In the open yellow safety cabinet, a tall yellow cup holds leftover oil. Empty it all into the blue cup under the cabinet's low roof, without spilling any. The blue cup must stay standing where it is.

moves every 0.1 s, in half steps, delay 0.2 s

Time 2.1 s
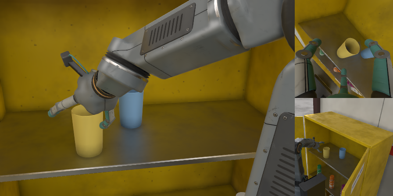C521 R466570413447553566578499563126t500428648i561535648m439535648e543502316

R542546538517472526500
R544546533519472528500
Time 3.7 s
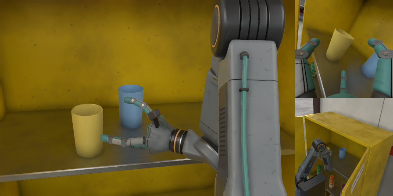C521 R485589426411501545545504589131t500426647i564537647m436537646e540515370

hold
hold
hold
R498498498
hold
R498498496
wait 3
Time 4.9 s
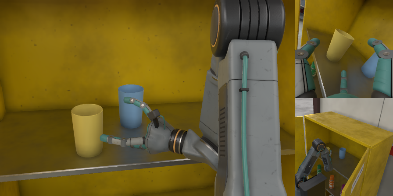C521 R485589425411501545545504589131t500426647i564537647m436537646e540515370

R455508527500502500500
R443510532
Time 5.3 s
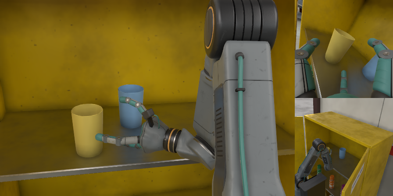C521 R478591430411501546546504589131t500426647i564537647m436537646e535516373

R439506531
R448504524
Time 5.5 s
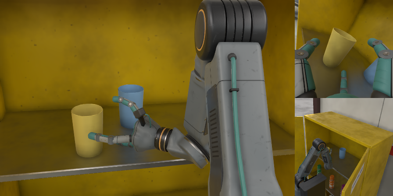C521 R474591432411501546546504589131t500426647i564537647m436537646e532518375

R460502519
R471500513
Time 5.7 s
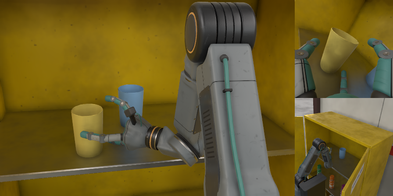C521 R469592435411501546546504589131t500426647i564537647m436537646e529519376

R481500508t500508500i495497500m505497500
Rt500514500i489494500m511494500
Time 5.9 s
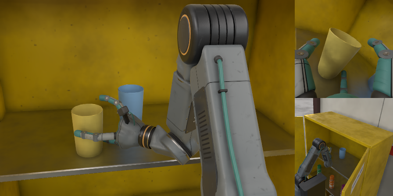C521 R465592436411501546546504589131t500426647i564537647m436537646e527519377

R496504500m511494500
R498504500t500507500i490494500m510494500
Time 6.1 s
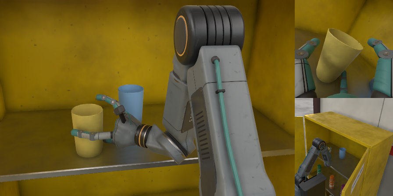C521 R464592437411501546546504589124t500430647i561535647m439535647e526520377

R498506500t500494500i489494500m504497500
R500506500t500491500i495497500m499500500
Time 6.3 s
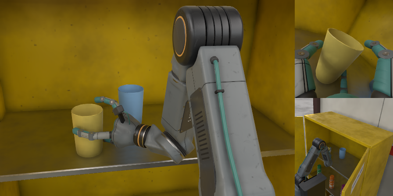C521 R464593437411501546546504589109t500438647i554531647m446532646e526520377

R500506498t500500501m504497501
Rt500511501i489493500m514492500
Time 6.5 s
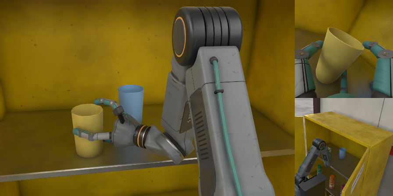C521 R464593438411501546546504589107t500434647i551529646m448530646e526520378

Rt500517500i484490499m519489499
R498500498
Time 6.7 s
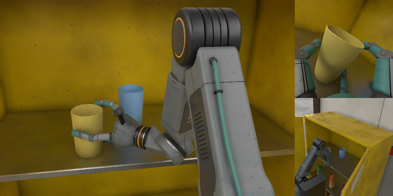C521 R464594437411501546546504589102t500435647i548528647m452528647e526521378

Rt500516500i486489498m513490498
R500500498502500500500m511490498
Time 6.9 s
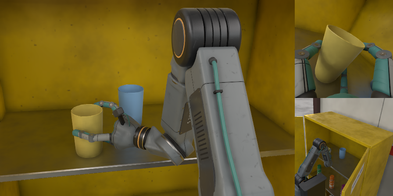C521 R464594437411501546546504589093t500436647i542528647m458527647e526521378

hold
hold
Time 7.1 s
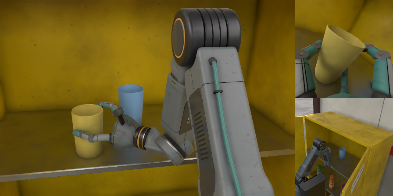C521 R464594438411501546546504589091t500436647i540527646m460527646e526521378

hold
R498492498
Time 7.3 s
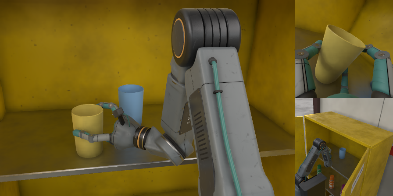C521 R464594438411501546546504589090t500437647i540527646m461527646e526521379

R500484498
R502466498
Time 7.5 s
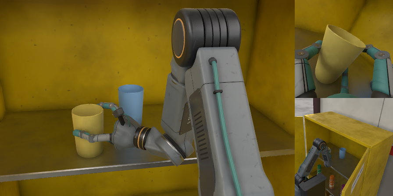C521 R464594438411501546546504589090t500437647i540527646m461527646e526521378

R506448501
R513428505500506500500
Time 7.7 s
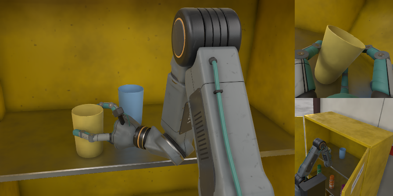C521 R464593437411501546546503589089t500437647i538528646m462527646e526519377

R519410510500512500500
R528396515500522500500
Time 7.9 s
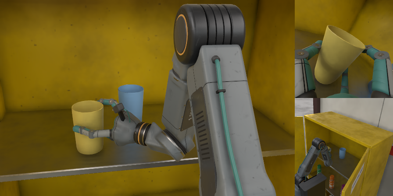C521 R464588438411501546546503589089t500437647i538528646m462527646e527516372

R537390522500532500500
R541394526500540500500
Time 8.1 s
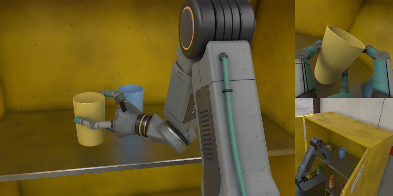C521 R467578439414501551551503586089t500437647i538528646m462527646e529512364

R543406529500544500500
R544420533498546500500
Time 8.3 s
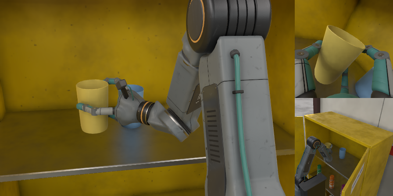C521 R470571441418501558558503582089t500437647i538528646m462527646e531508354

R545430539498546502500
R547440543500546502500
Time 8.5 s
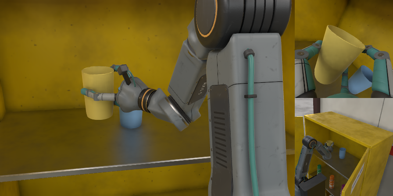C521 R474563444427501568568503573088t500437647i538528646m462527646e532505347

R549448547500546500500
R552458551500546498500
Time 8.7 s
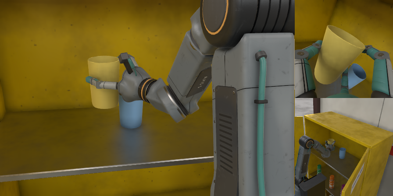C521 R478557448437501577577504563088t500437647i538528646m462527646e532504342

R552466555502544496500
R555478560505542487500
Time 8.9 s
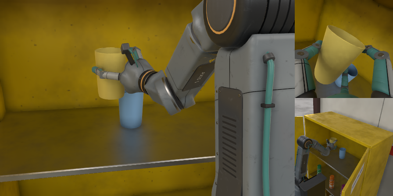C521 R483553453448501585585504552088t500437647i538528646m462527646e533504339

R557488564506540479500
R558496566507534473500
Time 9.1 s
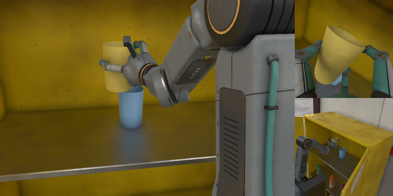C521 R488550458459501591591502541088t500437647i537528646m462527646e532504340

R560504566508528467500i493488499
R560514566510522463500
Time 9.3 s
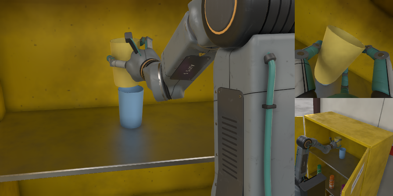C521 R493549463470502595595496530088t500437647i537528646m462527646e531504342

R559520564510516461500
R553520557508508461500
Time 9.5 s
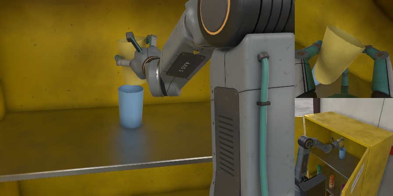C521 R498550469478502597596485523088t500436647i537528646m462527646e531505346

R545520547506504465500
R536518534505502471500
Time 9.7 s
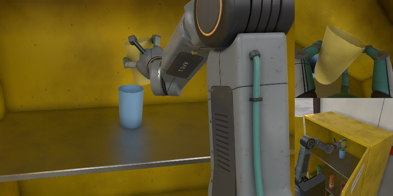C521 R503552475482502598595473518088t500436647i537528646m462526646e531507351

R527514525506500477500
R518510518504500483500
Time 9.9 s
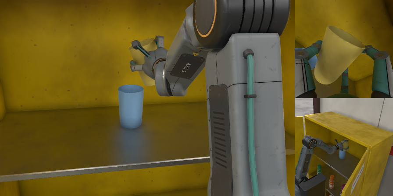C521 R508554480483502599591461516088t500436647i537528646m462526646e531508355

R513506511503500490500
Ri494487499m507491499
